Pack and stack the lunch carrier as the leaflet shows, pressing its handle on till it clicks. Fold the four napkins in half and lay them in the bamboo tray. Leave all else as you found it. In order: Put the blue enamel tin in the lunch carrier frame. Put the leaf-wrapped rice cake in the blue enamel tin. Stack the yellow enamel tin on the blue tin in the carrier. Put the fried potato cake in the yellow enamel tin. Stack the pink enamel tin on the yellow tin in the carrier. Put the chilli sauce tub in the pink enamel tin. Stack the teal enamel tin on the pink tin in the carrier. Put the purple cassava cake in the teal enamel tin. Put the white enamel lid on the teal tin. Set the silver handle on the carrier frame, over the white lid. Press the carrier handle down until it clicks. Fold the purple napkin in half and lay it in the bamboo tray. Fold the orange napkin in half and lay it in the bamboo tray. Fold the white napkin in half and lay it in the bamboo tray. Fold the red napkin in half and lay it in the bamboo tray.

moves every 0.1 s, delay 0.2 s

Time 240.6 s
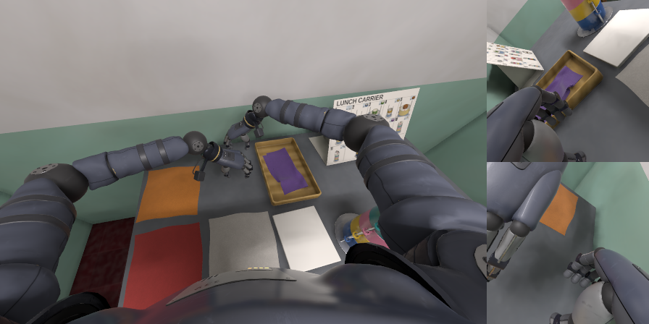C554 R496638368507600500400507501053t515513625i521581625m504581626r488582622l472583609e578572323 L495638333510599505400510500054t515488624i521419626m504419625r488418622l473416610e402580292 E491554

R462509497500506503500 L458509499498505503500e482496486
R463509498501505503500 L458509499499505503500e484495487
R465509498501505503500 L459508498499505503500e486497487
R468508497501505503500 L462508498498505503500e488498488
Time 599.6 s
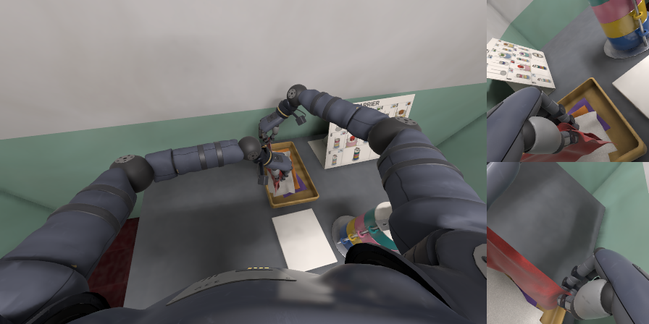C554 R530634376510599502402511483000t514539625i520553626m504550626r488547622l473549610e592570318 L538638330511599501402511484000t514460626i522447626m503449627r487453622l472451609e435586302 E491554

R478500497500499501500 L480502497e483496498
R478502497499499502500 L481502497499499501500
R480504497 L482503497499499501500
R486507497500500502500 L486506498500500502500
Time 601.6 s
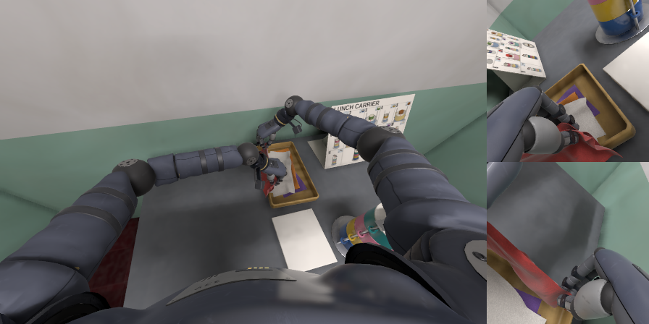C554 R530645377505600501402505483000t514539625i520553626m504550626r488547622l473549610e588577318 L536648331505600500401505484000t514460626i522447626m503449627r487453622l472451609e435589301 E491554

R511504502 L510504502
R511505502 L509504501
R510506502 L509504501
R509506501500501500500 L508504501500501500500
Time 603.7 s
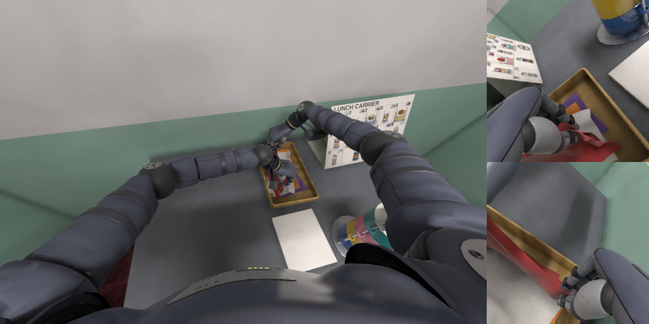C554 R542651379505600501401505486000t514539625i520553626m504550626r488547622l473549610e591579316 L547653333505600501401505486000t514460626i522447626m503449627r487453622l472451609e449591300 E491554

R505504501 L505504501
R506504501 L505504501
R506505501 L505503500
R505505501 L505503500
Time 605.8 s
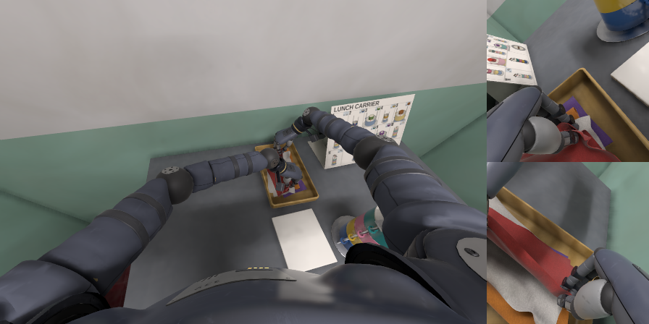C554 R551659380505600501401505488000t515539625i520553626m504551626r488548622l472550610e588582316 L554660334505600500401505488000t514460626i522447626m503449627r487451622l472449610e459593298 E491554

R503499501501500499500t500480501i500518499m500517500r500518500 L503499501t500521500i500481499r501482499
R503499501501500499500t500490500l502507499 L503499501500500499500i500491499m500490499r502494498l501492499
R503499500500500498500m500502500 L503499501500500498500t500504500l501496499
R503499500l501503499 L503499501
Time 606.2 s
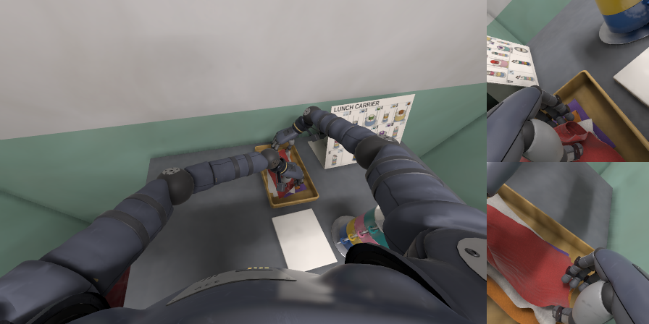C554 R553659381507600502401507488038t515521625i521573626m504573625r487574622l472573610e589582315 L555660334507600501401507488036t515479625i521427626m504430625r487426622l471426610e460594298 E491554

R503499500500500499500 L502500501500500499500
R503499501500500498500i500499500 L503499500500500498500
R503499501 L503499500
R502499500500500499500 L502499500500500499500
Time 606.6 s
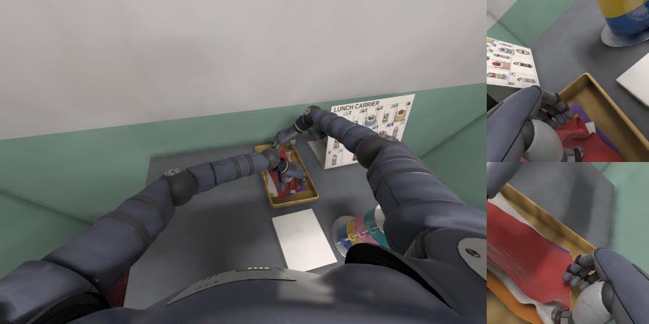C554 R554658381509600501401510488041t515519624i521575625m504574625r487574622l473577609e589581315 L557659334510600501401510488041t515481625i521426625m504426625r488425621l472423609e461594297 E491554

R503499500501500499500 L502500501500500499500
R503499500501500498500 L503500501501500498500
R504498501500500498500 L505498500
R504497501500500498500 L505496500500500498500
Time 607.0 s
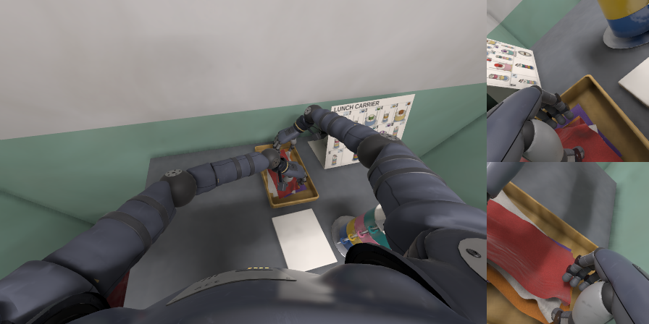C554 R555658381512599502401512488040t515519624i521574625m504574625r487574622l473577609e590581315 L558659335512599501401512488041t515481625i521426625m504426625r488425621l472423609e461595297 E491554

R504497501500500498500 L505496501500500498500
R505497501500500498500 L505497501500500498500
R505496500500500498500 L505496501500500498500
R505496500500500498500 L505496501501500498500
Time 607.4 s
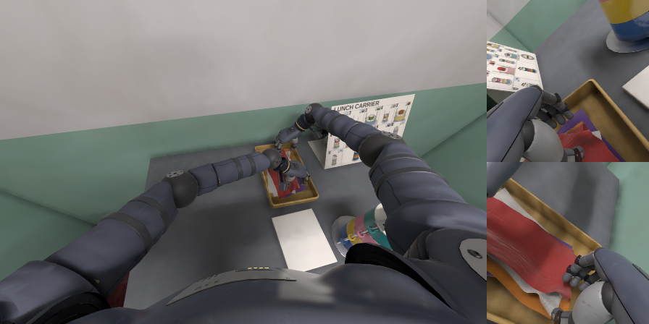C554 R557657382515599502402515488040t515519624i521574625m504574625r487574622l473577609e591580316 L560658335515599501402515488041t515481625i521426625m504426625r488425621l472423609e462595296 E491554

R505496501500500498500 L505497501501500498500
R505497501500500498500 L504497501500500498500
R505497501501500498500 L504496501500500498500
R505496501501500498500 L505496500500500498500
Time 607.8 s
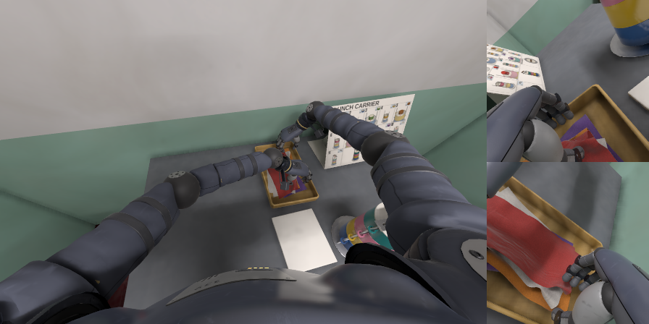C554 R560655382518598502402518488040t515519624i521574625m504574625r487574622l473577609e591579316 L563656336518598502402518488041t515481625i521426625m504426625r488425621l472423609e463595296 E491554

R505493501 L505494500
R504491500 L505491501
R503489500 L503488501
R502487500 L501487500
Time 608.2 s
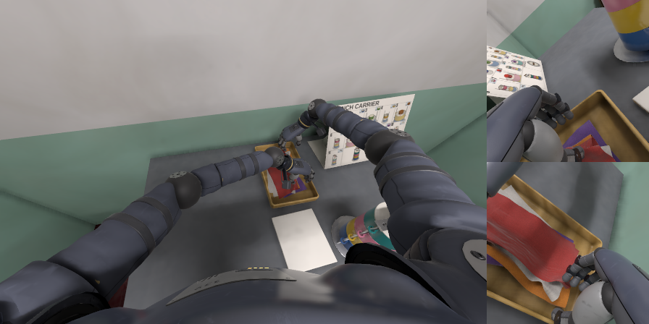C554 R562653383520598503403520488040t515519624i521574625m504574625r487574622l473577609e593577316 L565654336520598502403520488041t515481625i521426625m504426625r488425621l472423609e465595296 E491554

R499484500e506489501 L499485500
R497482500 L498482499
R497481499 L497481499
R497481499 L496481499e490489508
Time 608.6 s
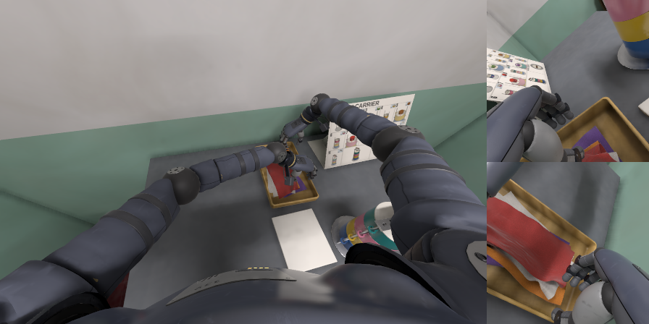C554 R562646383520598503403520488040t515519624i521574625m504574625r487574622l473577609e596573315 L565647336520598502403520488041t515481625i521426625m504426625r488425621l472423609e463592298 E491554

R496480499 L496480499
R496480499 L496481499
R496483499 L495483500
R495485499 L496485500
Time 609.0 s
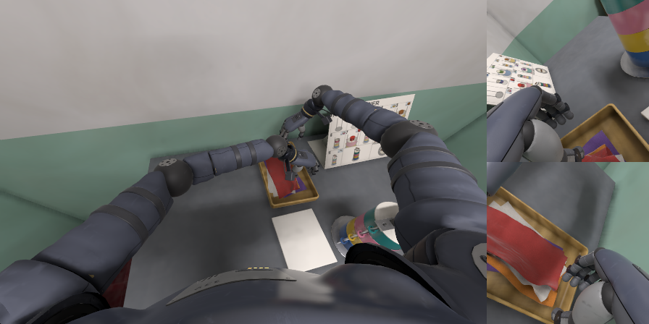C554 R561638382520598503403520488040t515519624i521574625m504574625r487574622l473577609e599569315 L564638336520598502403520488041t515481625i521426625m504426625r488425621l472423609e459587301 E491554

R497491499 L497491500
hold
R500500500
hold
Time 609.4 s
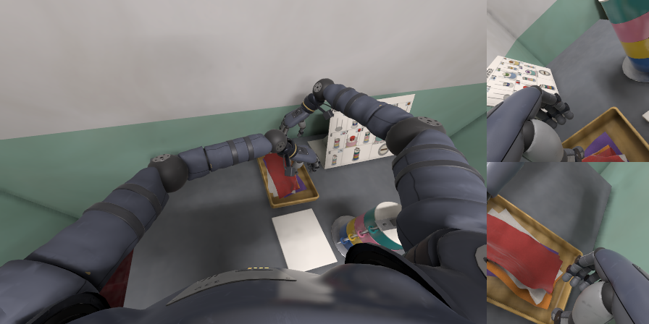C554 R560634382520598503403520488040t515519624i521574625m504574625r487574622l473577609e600567315 L562634336520598502403520488041t515481625i521426625m504426625r488425621l472423609e457586303 E491554

L500500499
hold
hold
R499500499
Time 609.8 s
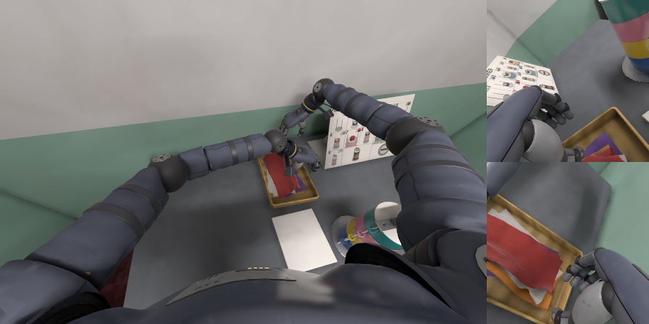C554 R559634382520598503403520488040t515519624i521574625m504574625r487574622l473577609e600568315 L562634336520598502403520488041t515481625i521426625m504426625r488425621l472423609e457586303 E491554

hold
hold
hold
R500498499t500498500i500502500m500502500r500502500l500502500 L497497499t500503500i500496500m500496500r500496500l500496500
R499496499t500496500i500505500m500505500r500505500l500504500 L494494497500499500500
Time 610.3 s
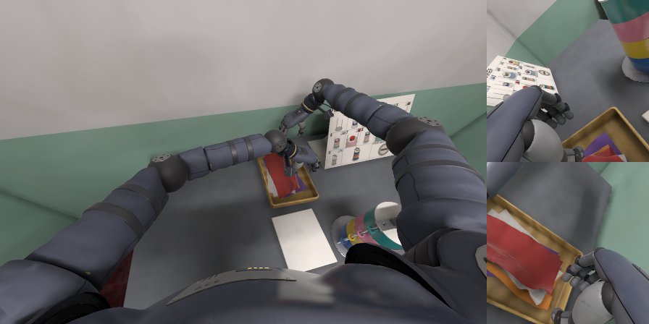C554 R559634382520598503403520488040t515519624i521574625m504574625r487574622l473577609e600568315 L562634336520598502403520488041t515481625i521426625m504426625r488425621l472423609e457586303 E491554

R498492498500499500500t500493500i500508500m500508500r500508500l500505500 L490490496500498500500t500511500i500489500m500489500r500489500l500489500
R497489496500498500500t500497500i500504500m500503500r500504500 L486487494500498500500t500503500i500497500m500497500r500497500l500497500
R496487496500498500500t500490500i500509500m500509500r500509499l500510500 L483485494500498500500t500509500i500492500m500491500r500491500l501493499
R496486496500498500500t500496500i500503500m500503500r500503499l500504500 L483485493500497500500t500503500i500498500m500497500r500497500l501498500
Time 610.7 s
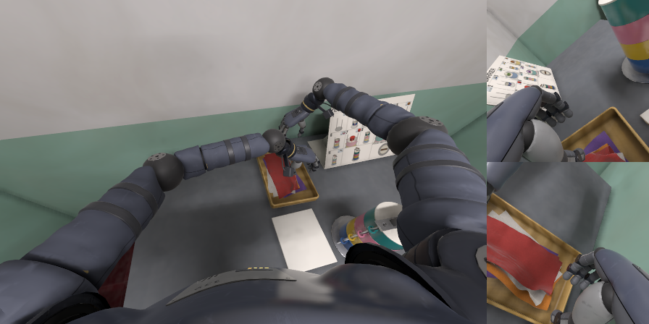C554 R559632381520598503403520488049t515515624i521579625m504579626r487579622l473580609e600567315 L560632334520598502403520487050t515485625i521420625m504420625r488420622l472417610e453585303 E491554

R496485495t500489500i500510500m500510500r500510500l500509498 L483486493t500511500i500489500m500489500r500489500l500490498
R496486494500498500500t500497500i500502500m500502500r500503500l500502500 L481487492500499500500t500504500i500496500m500497500r500497500l500498500e477493502
R497486494t500490500i500510500m500510500r500510500l500506498e505491499 L478489491500499500500t500511500i500490500m500490500r500490500l500492497e475493501
R496486493500499500500t500497500i500503500m500503500r500503500l500502499 L475490491t500515498i500488499m500485500r500488500l500489495e473494499
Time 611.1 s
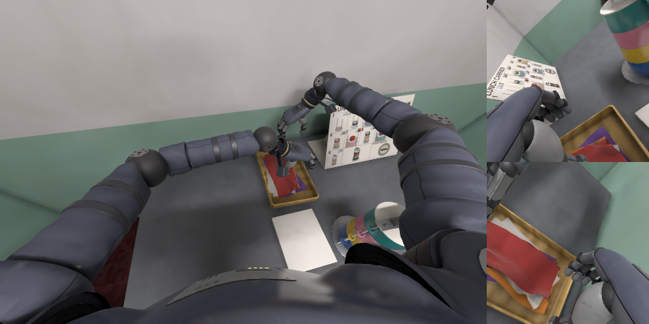C554 R557626379520598504403520485063t515508624i521586625m504586626r487586621l473588609e602565314 L553626332520598503403520483066t515493625i521413626m504412625r488412622l473409609e444583305 E491554

R495486491t500490500i500511500m500511500r500510500l500509496 L474491490l499488494
R496486490499499500500t500496500i500504500m500504500r500504500l500505498 L473492490i500492499r500492500
R496486488t500489499i500510499m500511500r501509500l500509496 L473493490t500503499i500496499r500495500
R495486486500499500500i500507498m500509499r501508500l500506497 L473493490m500499500
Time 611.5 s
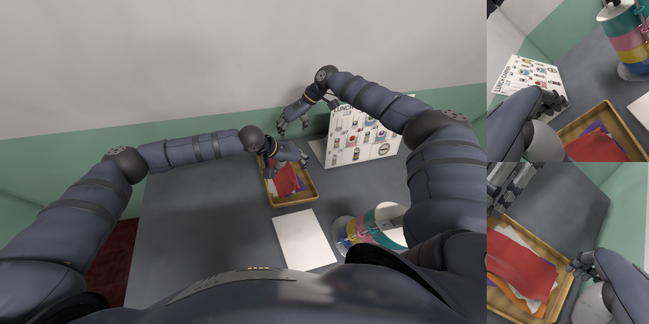C554 R556619376520598504404520483085t515497625i521598626m504597626r487597622l472597606e605561312 L541621327520598504404520482096t515510623i521398625m504395625r488397622l472397603e429580304 E491554

R496486485r500507500 L474492490
R496486485 L474492490
R496487485t500499500 L473493490
R496487486 L473493490
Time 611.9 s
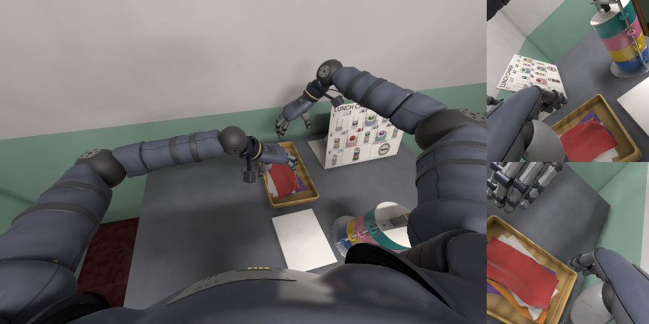C554 R554614371520598504404520482096t515489623i521603625m504606625r488606622l472604603e609559310 L531618323520598504404520482096t515512623i521395624m504394625r488393622l472395602e420579301 E491554

R496487486 L473493490
R495487485 L473493490e474491489
R496487485 L473492490
R496487485 L473492490
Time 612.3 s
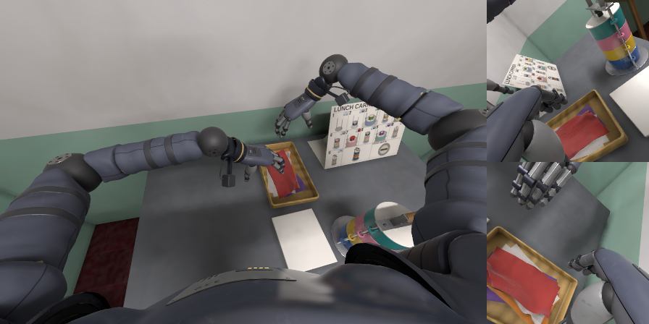C554 R552608364520598504404520482096t515488623i521601626m504607625r487606622l472604602e612557308 L519615319520598504404520482096t515512623i521395624m504394625r488393622l472395602e408578296 E491554

R496488485 L473493489
R496488486e506491495 L474493490
R496489488e504494496 L475493490
R497491490e503498497 L477494491
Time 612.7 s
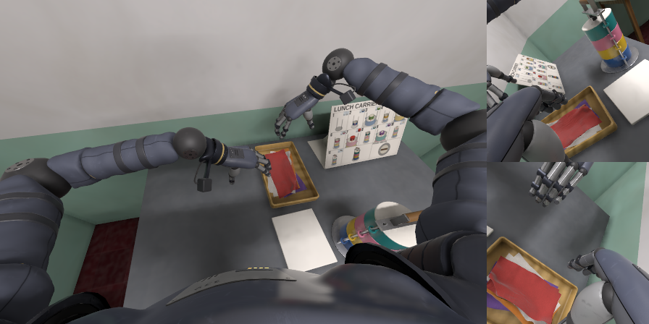C554 R550603358520598504404520482096t515488623i521601626m504607625r487606622l472604602e615555305 L507611315520598504404520482096t515512623i521395624m504394625r488393622l472395602e397574290 E491554

R498495493e502498498 L483496494
R499497496e501497500 L489498496
Re500498500
L499499500
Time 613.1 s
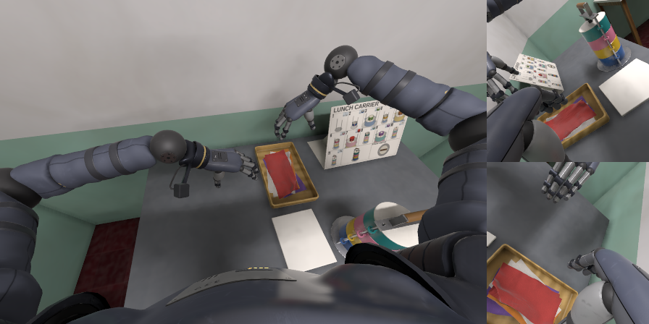C554 R549600354520598504404520482096t515488623i521601626m504607625r487606622l472604602e617554304 L497610311520598504404520482096t515512623i521395624m504394625r488393622l472395602e389572283 E491554

hold
hold
hold
hold
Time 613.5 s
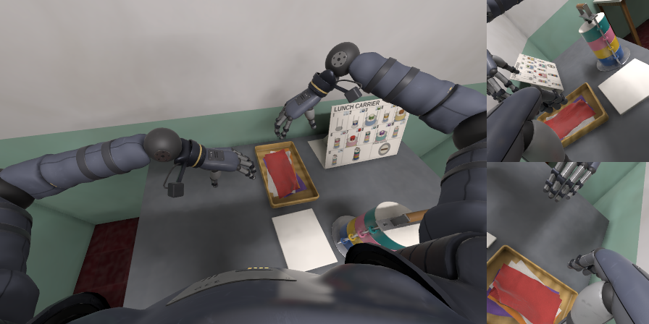C554 R549598353520598504404520482096t515488623i521601626m504607625r487606622l472604602e617552303 L496608311520598503404520482096t515512623i521395624m504394625r488393622l472395602e388571282 E491554

hold
hold
hold
hold
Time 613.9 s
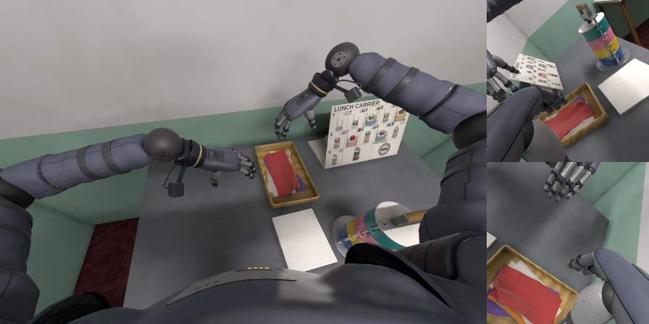C554 R549598353520598504404520482096t515488623i521601626m504607625r487606622l472604602e617552303 L496608311520598503404520482096t515512623i521395624m504394625r488393622l472395602e388571282 E491554

hold
hold
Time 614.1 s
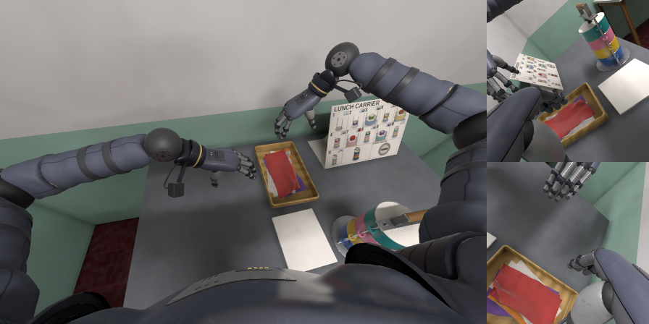C554 R549598353520598504404520482096t515488623i521601626m504607625r487606622l472604602e617552303 L496608311520598503404520482096t515512623i521395624m504394625r488393622l472395602e388571282 E491554

hold
hold
hold
hold
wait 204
done
